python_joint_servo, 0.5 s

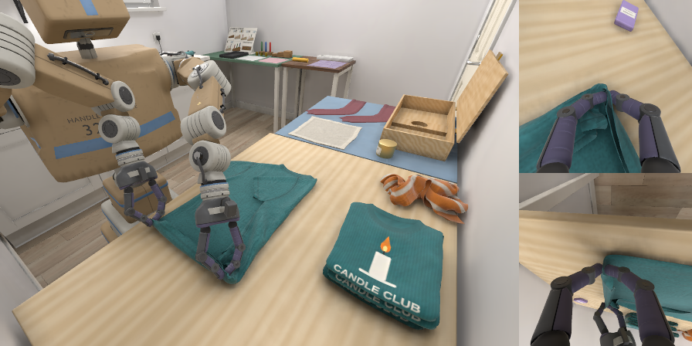R joints 125 -13 -115 118 -73 -5 121, 381 -90 30, 49 -15 -86, -5 98 -20, 0, tips 0 -11 144, 0 6 142. L joints 100 -14 -119 43 -34 6 -123, 628 -65 31, 54 -39 -74, -31 -92 26, 0, tips 0 11 144, 0 -5 142. Torso joints 371. Base. Camera 874 -224 468, -56 60 -57, 74 67 -1
right.servo_j([2.190, -0.222, -2.014, 2.062, -1.274, -0.086, 2.110])
right.gripper.move(0.000)
right.move_thumb(0.000, -0.011, 0.144)
right.move_index(0.000, 0.006, 0.142)
left.servo_j([1.746, -0.239, -2.082, 0.743, -0.598, 0.096, -2.154])
left.gripper.move(0.000)
left.move_thumb(0.000, 0.011, 0.144)
left.move_index(0.000, -0.005, 0.142)
torso.move(0.371)
base.move(0.000, 0.000, 0.000)

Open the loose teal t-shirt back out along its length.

right.servo_j([2.175, -0.233, -2.030, 2.057, -1.280, -0.096, 2.123])
right.move_thumb(0.000, 0.011, 0.132)
right.move_index(0.000, -0.022, 0.125)
left.servo_j([1.729, -0.247, -2.087, 0.724, -0.580, 0.101, -2.162])
left.move_thumb(0.000, -0.011, 0.132)
left.move_index(0.000, 0.022, 0.125)
